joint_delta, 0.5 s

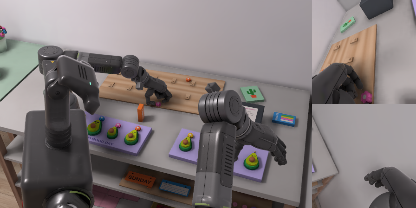R joints 122 40 -69 97 -100 103 -126, 519 -176 328, 0 0 -100, 100 0 0, 96, tips 15 -12 123, 21 106 124, 4 106 125, -13 107 122, -28 104 102. L joints 103 101 -101 116 74 -48 21, 415 470 12, 0 0 -100, -100 1 0, 16, tips 17 -25 107, 17 -69 108, 7 -43 74, -10 -40 66, -21 -39 60. Torso joints 181. Base. Camera 173 -760 1034, 14 76 -63, 98 -21 -3

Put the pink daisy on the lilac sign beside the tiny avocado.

L492499492503481513515495t500496500i500504500m500500500r500500500l501500500 B500500500
